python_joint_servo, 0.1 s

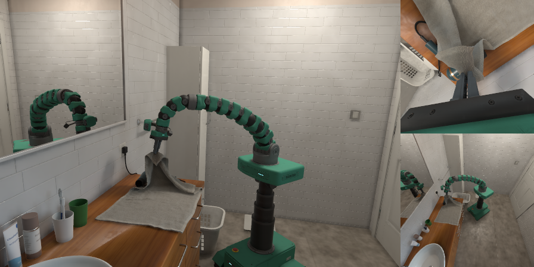R joints -5 18 14 7 -15 27 47, 738 -204 387, 23 -6 -97, 89 41 18, 4. Torso joints 277. Camera 1345 1153 799, -55 -81 -20, -83 55 3
arm.servo_j([-0.092, 0.318, 0.245, 0.124, -0.261, 0.465, 0.816])
arm.gripper.move(0.004)
torso.move(0.277)

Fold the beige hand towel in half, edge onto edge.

arm.servo_j([-0.124, 0.320, 0.256, 0.115, -0.256, 0.451, 0.956])
arm.gripper.move(0.000)
